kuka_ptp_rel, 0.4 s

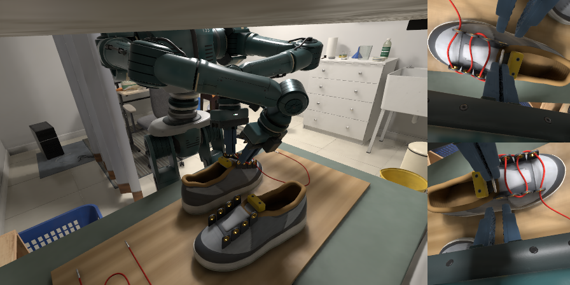R joints 88 1 -107 59 -65 99 55, 434 -19 139, -47 -18 -86, -7 98 -17, 12. L joints 82 18 -97 114 -113 78 -74, 369 -23 137, 19 -14 -97, 9 -98 16, 2. Torso joints 491. Base. Camera 832 -354 447, -77 46 -45, 53 85 -6

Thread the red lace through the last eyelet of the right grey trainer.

R: PTP_REL {A1 -3.80, A2 1.69, A3 1.85, A4 -3.30, A5 2.25, A6 -0.94, A7 -5.52}
L: PTP_REL {A1 -1.04, A2 0.14, A3 -0.83, A4 -0.57, A5 -1.01, A6 -1.01, A7 -0.19}
L: GRIP(0.0)
